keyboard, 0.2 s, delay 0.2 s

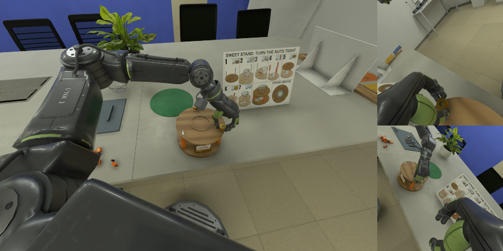R 437 166 191, 1 100 -3, -63 3 77, 36, tips 15 21 125, 23 72 125, 6 73 125, -10 40 66, -22 39 60. L 131 379 308, -1 100 0, -98 -1 22, 19, tips 17 -29 124, 24 -62 125, 6 -64 125, -10 -40 57, -22 -42 51. Base. Head 20 50. Camera 510, 0 77 64, 100 0 0

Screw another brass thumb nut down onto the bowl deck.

L> d1 f1 e21 x15
